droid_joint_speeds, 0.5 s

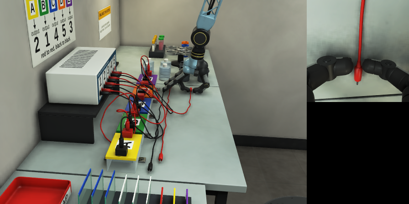R joints 11 50 1 115 -25 9 -4, 659 -117 4, 12 -8 -99, 94 32 9, 12, tips 0 -19 157, 30 123 158, 0 17 160, -30 122 159. Torso joints 579. Base. Camera 214 1235 550, 39 -83 -39, -90 -44 2

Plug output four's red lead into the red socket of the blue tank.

[0.01, 0.00, 0.00, 0.00, 0.00, 0.00, 0.00, 1.00, 0.000, 0.006, -0.002, 0.000, 0.000, 0.000, 0.000, -0.013, -0.003, 0.000, -0.002, 0.002, 0.000, 0.000, 0.000, 0.000]
